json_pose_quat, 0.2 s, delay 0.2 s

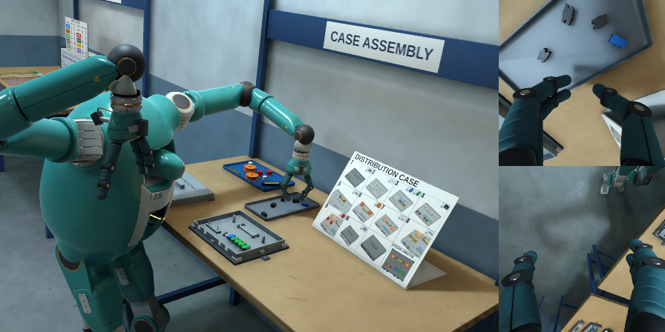R 298 -400 381, 1 0 -100, 0 100 0, 126, tips 0 -75 146, 12 74 147, -12 74 147. L 433 440 68, -1 0 -100, 90 43 -1, 30, tips 0 24 145, 12 -23 147, -12 -24 147. Base. Camera 856 -1189 780, -33 88 -34, 92 38 9
{"right": {"position": [0.298, -0.400, 0.381], "rotation": [0.004, -0.001, 1.000, 0.001], "gripper": 0.126, "thumb": [0.000, -0.075, 0.146], "index": [0.012, 0.074, 0.147], "middle": [-0.012, 0.074, 0.147]}, "left": {"position": [0.433, 0.440, 0.068], "rotation": [0.004, -0.532, -0.847, 0.002], "gripper": 0.030, "thumb": [0.000, 0.024, 0.145], "index": [0.012, -0.023, 0.147], "middle": [-0.012, -0.024, 0.147]}, "base": [0.000, 0.000, 0.000]}

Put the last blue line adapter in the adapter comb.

{"left": {"position": [0.457, 0.515, 0.051], "rotation": [0.003, -0.562, -0.827, -0.002], "gripper": 0.031}}
